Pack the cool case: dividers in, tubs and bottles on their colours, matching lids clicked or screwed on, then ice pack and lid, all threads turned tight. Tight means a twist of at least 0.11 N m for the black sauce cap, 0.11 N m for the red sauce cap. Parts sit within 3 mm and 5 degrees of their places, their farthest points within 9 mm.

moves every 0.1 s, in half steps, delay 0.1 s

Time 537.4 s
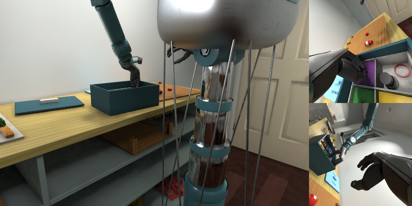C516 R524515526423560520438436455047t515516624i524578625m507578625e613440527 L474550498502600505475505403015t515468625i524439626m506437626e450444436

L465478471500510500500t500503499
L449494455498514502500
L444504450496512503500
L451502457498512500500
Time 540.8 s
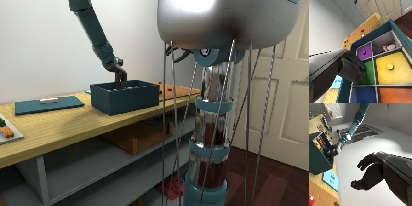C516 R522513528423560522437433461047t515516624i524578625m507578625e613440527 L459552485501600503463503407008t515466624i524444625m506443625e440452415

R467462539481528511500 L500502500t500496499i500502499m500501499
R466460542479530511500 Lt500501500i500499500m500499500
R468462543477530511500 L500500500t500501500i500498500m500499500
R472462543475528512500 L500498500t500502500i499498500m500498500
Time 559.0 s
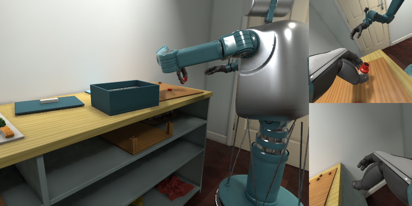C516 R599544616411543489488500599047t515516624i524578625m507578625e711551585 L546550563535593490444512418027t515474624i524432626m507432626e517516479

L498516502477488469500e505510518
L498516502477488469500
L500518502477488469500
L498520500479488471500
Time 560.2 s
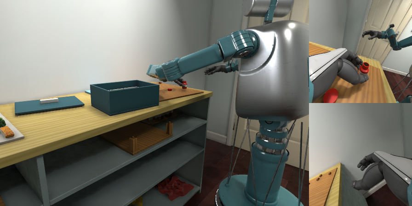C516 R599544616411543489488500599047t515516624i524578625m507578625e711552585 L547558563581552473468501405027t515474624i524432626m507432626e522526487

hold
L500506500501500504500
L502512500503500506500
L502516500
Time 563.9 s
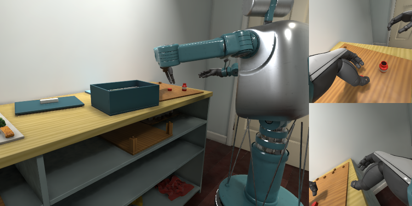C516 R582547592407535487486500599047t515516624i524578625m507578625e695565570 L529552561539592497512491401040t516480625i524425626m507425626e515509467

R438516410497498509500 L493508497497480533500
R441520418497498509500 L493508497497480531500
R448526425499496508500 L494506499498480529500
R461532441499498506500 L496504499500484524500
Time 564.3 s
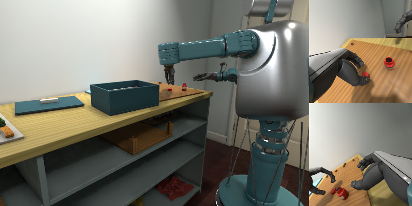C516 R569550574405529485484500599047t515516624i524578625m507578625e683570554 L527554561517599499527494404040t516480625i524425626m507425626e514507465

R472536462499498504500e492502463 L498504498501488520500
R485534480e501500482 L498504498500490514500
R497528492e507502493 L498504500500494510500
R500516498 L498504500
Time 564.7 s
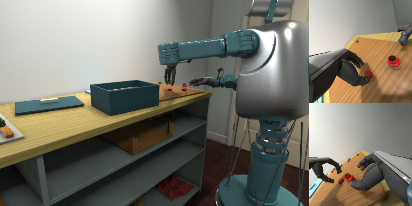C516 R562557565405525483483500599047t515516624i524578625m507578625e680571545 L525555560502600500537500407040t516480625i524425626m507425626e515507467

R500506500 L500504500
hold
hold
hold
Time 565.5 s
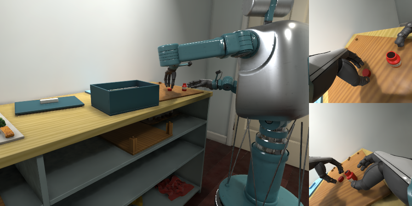C516 R559560564405525483483500599046t515516624i524577625m507577625e678571544 L525560560500600500538500408040t516480625i524425626m507425626e515509467

R467508495e470494515 L500516500
R471508494e474494516 L500510500t500497500i500504500m500504500
R479506495e480494513 L500504500t500495500i500507500m500506500
R488504498t500503500i500497500m500497500e488496514 L500504500i500507500m500506500
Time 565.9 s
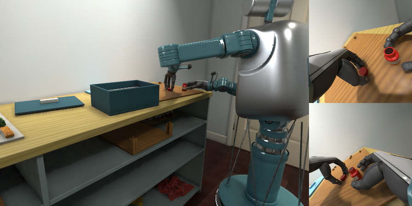C516 R552562563404524483483500599045t515517624i524577625m507577625e672570545 L525563560500600500538500408037t516479625i524427626m507427626e515510467

R492502499t500505500i500495500m500495500e492498515 Lt499495500i500507500m500506500
Rt500505500i500495500m500495500e494498515 Lt499495500m500505500
Rt500504500i500495500m500495500 Lt500495500
R500502500t500504500i500495500m500495500 Lt501486496i499507497m499507497
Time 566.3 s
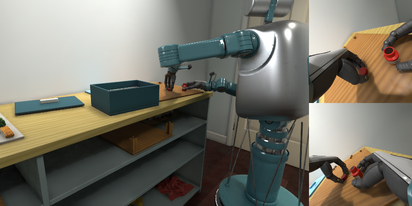C516 R550562563404524483483500599036t515521624i524572625m507572625e670569548 L525563560500600500538500408025t515474625i524435626m507434626e515510467

Rt500504500 Lt502475492i498514496m499512495
Rt500505499i500497499 L500498500t501483495i499510497m500508497
Rt501515496i499492498m500493498 L502482500500498500500t500493498i499506499m500504499
Rt500502500i500499500m500499500 L504466501500494500500t500496499i499504499m500502499
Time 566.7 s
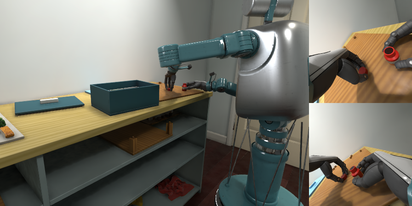C516 R550562563404524483483500599027t515526624i524568625m507568625e670569548 L525563560500600500538500408020t515471624i524437625m506436625e515510467

Rt500507499i499496500m500496499 L512456502500484500500t500498499i499502499m500501499
Rt501513497i499493499m499494498 L521456503500474500500
Rt501512497e499498508 L527460502500466500500i500502500m500501500
Rt501509498i499494499 L529466502500462500500t500493499i500503500m500502500
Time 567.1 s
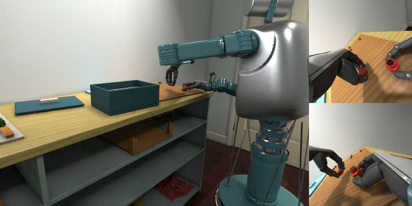C516 R550562562404524483483500599025t515527624i524567626m506567625e670569548 L528554560500600500551500414023t515474624i524437625m506436625e515508469

Rt500507499i500496499m500496499e500498512 L531470503500462500500t501488498i499506499m500505499
Rt500505499m500497499 L531474503498462500500t501487497i499507498m500506498
Rt500504499i500497499 L531478503498460500500t501491498i499506498m500504498
R500502500t500504500m500499500 L531478503500460500500t500494499i499504499m500503499
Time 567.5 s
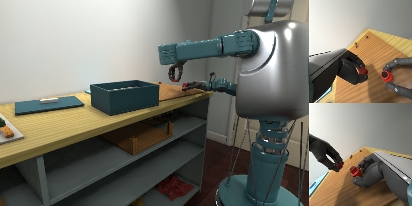C516 R550562563404524483483500599025t515526624i524566625m506567625e670569550 L534548561500600500573500431021t515472624i524437626m506436625e515508479

Rt500503500i499498500 L531480503500460500500t500496499i499502499m500502499e511492561
Ri500499500 L531480501500462500500t500497499m500501499e513480561
Rt500503499m500499500 L531482503500462500500m500501500e513468559
L531486503500462500500e517464560
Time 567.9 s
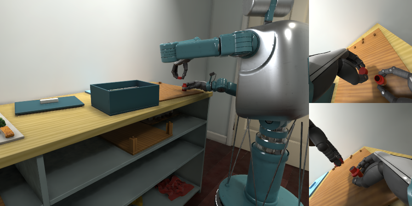C516 R550562563404524483483500599026t515525625i524567626m506567625e670569550 L541544561500600501589500455022t515473624i524437625m506435625e517506492

Rt500502499 L529490504498462500500t501494499m500502500e518466556
L527496502498466500500t501493498i500504499m500503498e520462550
L522504501500472500500e516464538
L516512502500478500500t501493499m500503499e512474527
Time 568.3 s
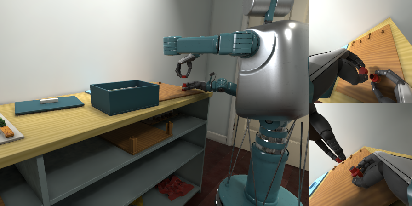C516 R550562563404524483483500599027t516525624i524567626m506567625e670569550 L547543562500600500598500479022t515473624i524437625m506436625e521499503

L508520501500486498500t501491498i499505499m500504499e508488515
L504522501t501488497i498507498m500506498e505496507
L502516500t501489497i499506498m500506498e500500502
Lt501491498i499505499m500505499
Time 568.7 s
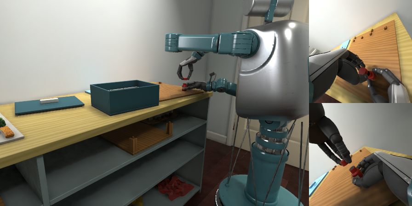C516 R550562563404524483483500599027t516525624i524567626m506567625e670569550 L549546562500600500599500487021t515472624i524437625m507436625e523495507

Rt499502500 Lt501492498m500504499
Lt501493499i499504499
Lt501494499i499504499m499503499
L500506500t500496499i499503499m500502499
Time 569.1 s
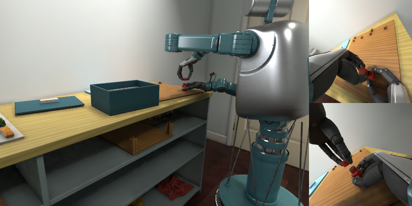C516 R550562563404524483483500599027t515525625i524567626m506567625e670569550 L549547562500600500599500487021t515473624i524437626m507436625e523495507

L500518502t500496499i499502499e500498500
L500522502e503494504
L500516500500500502500m500501500e503492504
L500512500500506502500t501494499i500503500m500502500e500488500
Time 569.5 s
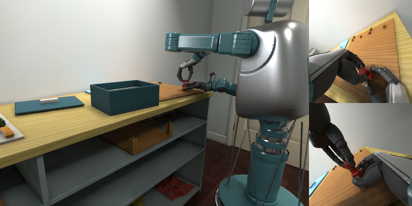C516 R550562563404524483483500599027t515525625i524567626m506567625e670569550 L549549562500600500599500487022t515473624i524437625m507436625e523495507

L500510500500520500500t501492498i500504499m500503499e494476489
L500508500500532500500e491476479
L500508498500536500500t500495499i499503499e488486473
L500508500500538500500m500502499
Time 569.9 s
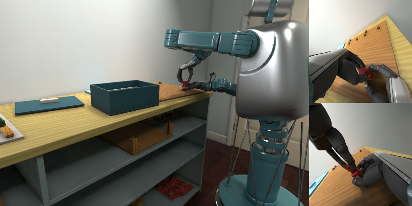C516 R550562563404524483483500599027t515525625i524567626m506567625e670569550 L549552562499600500596501471021t515473624i524437625m507436625e522491505

L498510500500538498500t500494499
L500510500500538498500t500491498i499504499m500503499
L500506500500538500500t500492498
L500504500500538500500t500494498i500504499
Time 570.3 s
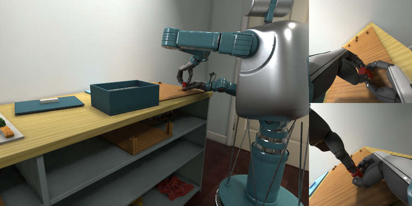C516 R550562563404524483483500599027t515525625i524567626m506567625e670569550 L549553562500600500585500447021t515472624i524437625m507436625e519491499

L500504500500538500500t500494499
L500504498500530500500t500493499
L500504500500516500500t501489498i499505499m499505499
Lt501488497i499506498
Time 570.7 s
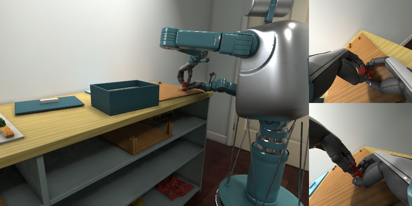C516 R550562563404524483483500599027t515525625i524567626m506567625e670569550 L549553562500600500570500428021t515472624i524437625m507436625e517491492

Lt501489497
Lt500492498i499504499m500504499
L498504500500506500500t500494499i499503499m500502499
L498504498500540498500t500495499
L500504498500576498500i499503499
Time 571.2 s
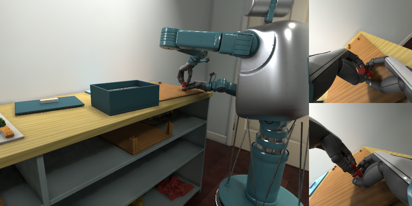C516 R550562563404524483483500599027t515525625i524567626m506567625e670569550 L549553562500600500568500427021t515472624i524438625m506436625e517491491

L500504498500596500500
L500504498500598500500t500492498i499504499m500503499e495490440
L500504498500590500500t500490498i499505499m500504499e501470465
L498504498500578498500t500490498e504460489
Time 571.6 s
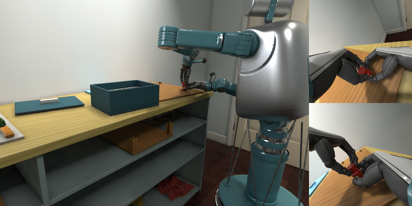C516 R550562563404524483483500599027t515525625i524567626m506567625e670569550 L549554562500600500513500401021t516472624i524437625m506436625e514491477

L498504500500572498500
L498504500500570498500t499491498
L498504500500570500500t499493498m501503499
L498504500500574500500t499494499i500504499m501502500
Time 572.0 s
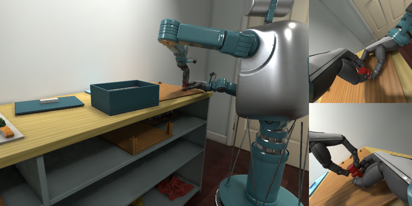C516 R550562563404524483483500599027t515525625i524567626m506567625e670569550 L549554562500600500460500408020t516472624i524437625m506436625e514486475

L498504500498586500500t498496499i500503499
L500504500498596498500m500501500e507526564
Rt501502500 L502504502498602498500t498497499i499502499
L502502502498604498500i499501500
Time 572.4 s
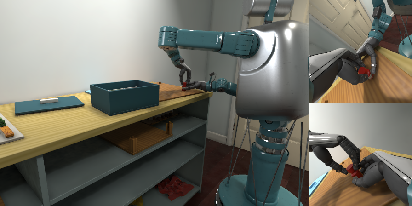C516 R550562563404525483483500599027t515525625i524567626m506567625e670569550 L548554562499600500415499447021t515473624i524438625m507436625e515492483

L502502500498604498500e528516593
L502502500498604498500t500492498i500503499m500502499
L504502499498604500500t500490498i500505499m500503499e540504591
L504502499498604500500t500491498
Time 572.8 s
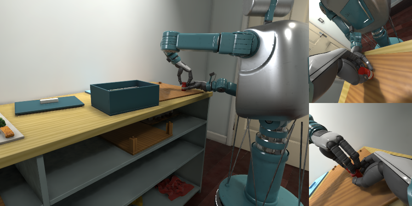C516 R550562563404525484483500599026t516525625i524567626m506567625e670569550 L548554562500600501402500518021t515473624i524437625m507436625e520495501

L502500500498604500500t500490498i499505499m500504499e545496574
L502500500498596500500t500493499i499503499m500503499
L502498500498560500500t500498500i500501500m500501500
L502498500498512500500t500501500i500499500m500499500
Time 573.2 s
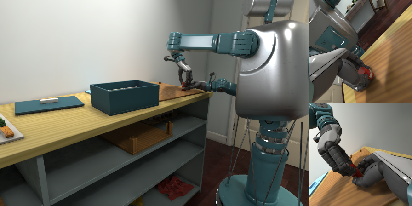C516 R550562563404525483483500599026t515525625i524567626m506567625e670569550 L548554562500600501432500573021t515472624i524438626m507437625e529495516

L502500500500456500500t500501500i500499500m500498500e485498478
L502500500500412500500t499502500i500498500m500498500
L500498500500392500500t500502500i500497500m500497500
L500500498500388500500t500505500i500493500m500494500e453498416
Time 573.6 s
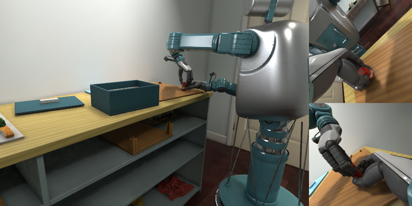C516 R550562563404524483483500599026t516525625i524567626m506567625e670569550 L549554562500600500428500570024t515475624i524436626m507435625e526495512

L500500498500388500500t500505500
L500498500500388498500t500503500m500496500
L500498500502388498500t501500500e471484403
L500498500502392500500t500499500
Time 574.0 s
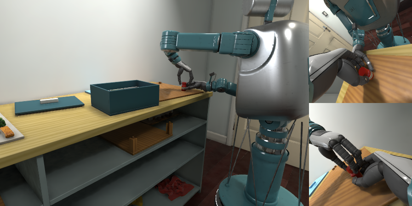C516 R550562563405524483483500598026t516525625i524567626m506567625e670569550 L548554562499600500400499497035t515479624i524429626m507429625e517494494

L502498500502402500500t500499500
L502498500500412498500e497460450
L500500500500418498500
L500500500500426500500
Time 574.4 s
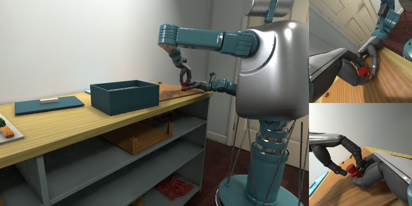C516 R550562563404524483483500599026t516525625i524567626m506567625e670569550 L548554562499600499434499425036t515479624i524428626m507428625e514488479

L502500498502432500500e502490484
L502498500502430500500e496522486
L500500500500422498500e493540495
L498500502500414500500
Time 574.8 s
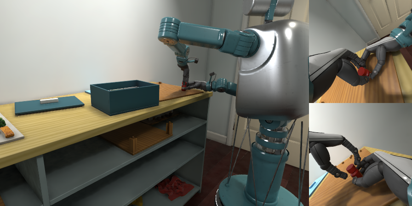C516 R550562563404524483483500599026t516525625i524567626m506567625e670568550 L549554561500600500479499402036t515479624i524428626m507428625e515485475

L499496504502404502500
L500496502502396502500
L498500502502390500500e520500596
L498500502500388500500t500499500i500501500m500501500
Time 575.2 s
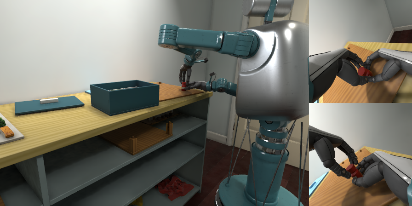C516 R550562562404524483483500599026t516525625i524567626m506567625e670569550 L549553562500600500544500410036t515479624i524428626m507428625e515490483

L500500502500388500500t500497499i499503499
L500500500498388500500t500492499i499505499m499504499e541498601
L500502500498414502500t500496500i500506500m500505500e538484577
L500500500498458502500t500497500i500504500m500505500
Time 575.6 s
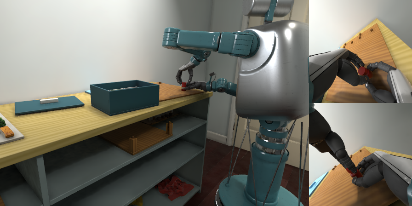C516 R550562563404525483483500599026t516525625i524567626m506567625e670569550 L548553562501600500595499469030t515475624i524431625m507430625e522490503

Lt500498500m500504500
L500502498t500494499i499503499m500503499
L500502500500528500500t501483496i499508498m499507497
L500502500500570500500t502476492i498512496m499511495e474488445
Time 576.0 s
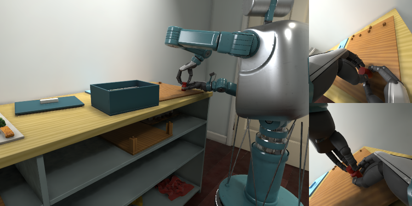C516 R550562562404524483483500599026t515525625i524567626m506567625e670569550 L548553562500600500599500487023t515472624i524435625m506434625e524489508

Rt500502499 L500502498500600500500t502479492
L502502498500612500500t501479493i499512497m500512496e465492400
L502500500500612500500
L500500500500612498500t501479492i498512496m500513495
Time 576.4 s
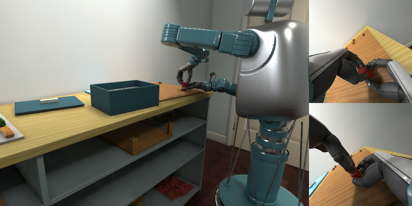C516 R550562563404524483483500599026t516525624i524566626m506566625e670569550 L548554562500600500573500432019t516469623i524436625m506434625e518487493

L500502500500604498500t500482494i498509497m500510496e488494421
L500502498500594500500t500488496i499506498m500507497
L500502500500586500500t499493498i499504499m500505499e500478470
L500502500500578498500t499494499i499503499m500504499
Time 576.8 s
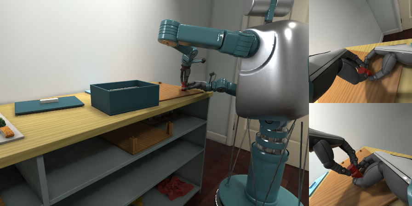C516 R550562563404525483483500599026t516525624i524567626m506566625e670569550 L549554562500600499515499401019t516470624i524437625m506435625e515485477

L498502502500572498500
L500502502500568500500e500504510
L500502502502572500500t500492498i500502500
L500502500500578500500t500492498
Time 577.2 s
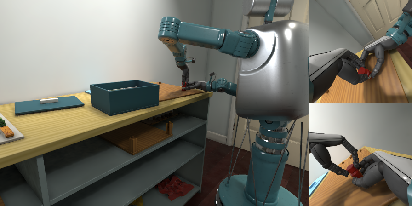C516 R550562563404525483483500599026t516525624i524567626m506566625e670569550 L548554562500600499457499410021t515472624i523437625m506435625e515484476

L502502500500584500500
L502502502500594500500t499494498m501503499e507530562
L502502502500606500500t499494499m501502499
L504502501500614500500t499495499e524520595
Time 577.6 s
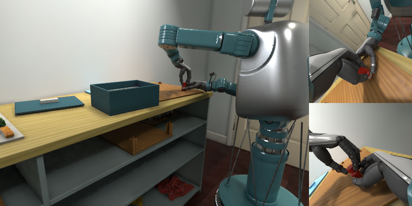C516 R550562563404525484483500599026t516525624i524567626m506567625e670569550 L548554562499600500414500449021t515472624i524437625m506435625e515490484

L504502499498614500500t499492498m500503499
L504502499498614500500t499492498e541508601
L502502500498614500500t499493498
L502504500498614500500e550500588
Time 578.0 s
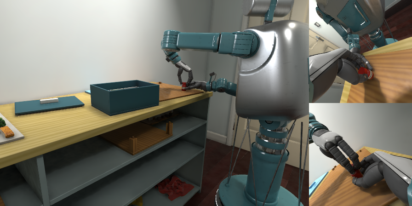C516 R550562563404525484483500599026t516526624i524567626m506567625e670569550 L548554562500600501404500527021t515472624i524437625m507435625e521494503

L502504500498608502500
L502502500496574503500t500491498i499503498m500504498
Lt500490497i499504498m500505498
L500502498498508502500t500488497i499505498m499506498
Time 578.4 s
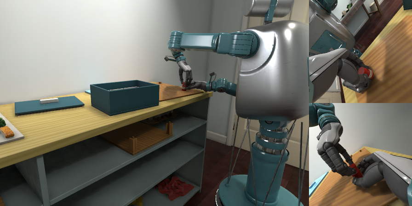C516 R550562563404524483483500599026t516525624i524567626m506567625e670569550 L549554562501600501443500582021t515471624i524437625m507435625e530493517

Lt500484495i499507498m499508497
Lt501481494i499509497m499510496
Lt500489497i499505499m500505498
L502500500t500499500i499500500m501500500
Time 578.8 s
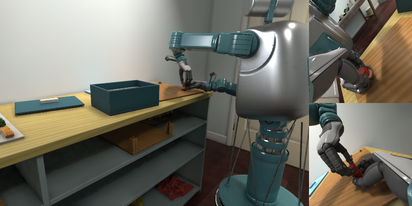C516 R550562563404524483483500599026t515525624i524567626m506567625e670569550 L548554562500600500446500584019t516470623i524437625m506435625e530493517

L502500500500480500500t500502500i500499500m501499500
L500500500500436500500t500502500i500498500m500498500e477500467
L498500498500402500500t500502500i500498500m500498500
L498500498500390500500t500502500i500497500m500497500e454498422
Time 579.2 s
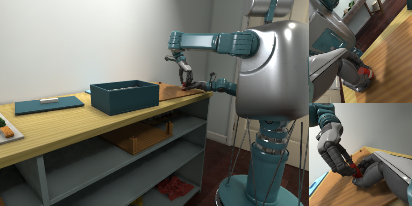C516 R550562563404524483483500599026t515525624i524567626m506567625e670569550 L549554562500600500437500578023t515473624i524436625m507433625e528494514

L500500500500388498500t500503500i500496500m500497500
L500498500502386498500i500496500m500497500e457492403
L500498500502386500500t500503500i500497500
L500498500502388500500i500497500e473482403
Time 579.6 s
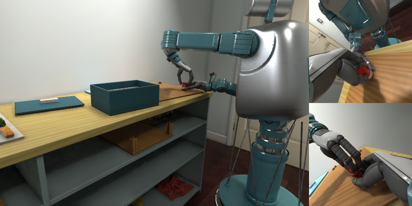C516 R550562563405524483483500598027t515525624i524567626m506567625e670569550 L548554562500600500400500500030t515475624i524431625m507430625e519493497

L500500500502394500500t500502501m500499500
L500500500502406500500e493460438
L500498500500414500500
L500498500500422498500e507446479
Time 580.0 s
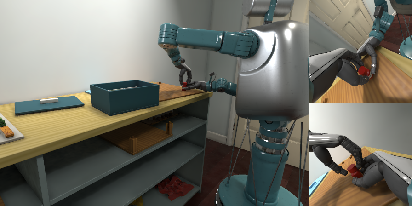C516 R550562563405524483483500598027t515525624i524567626m506567625e670569550 L548554562499600500422499437035t515478624i524429625m507428625e515488480

L502498500502432498500e508456489
L502500498502438498500e502488488
L502502500500436500500e494522489
L500502502500424500500e492550499
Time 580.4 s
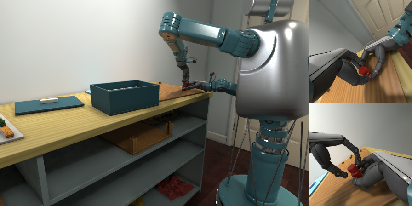C516 R550562562404524483483500599027t515525624i524567626m506567625e670568550 L549554562500600500470500405035t515478625i524428625m507428625e516480477

L499496504500414500500e494550515
L496496503502404500500
L498498502502396502500
L500500502502388502500e518502596
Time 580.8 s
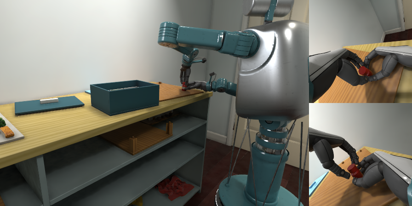C516 R550562563404525483483500599027t515525624i524567626m506567625e670569550 L549554562500600499528499404035t515478625i524428625m507428625e515488479

L500500502500386500500
L500500502500386500500t500497500m500501500e539504609
L500502500498388500500t501492499i500502500m500504499e546500604
L500500500498412502500t500497500i500500501m500501500e540484577
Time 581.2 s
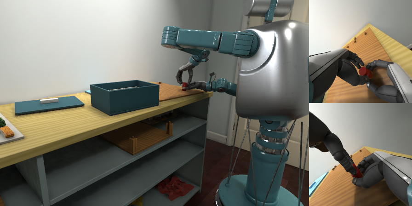C516 R550562563404525483483500599027t515525624i524567626m506567625e670569550 L549554562501600501589500454034t515477625i524428625m507428625e520490500

L500500500498454502500t500502500i500501500
L500498500
Li500501500
hold
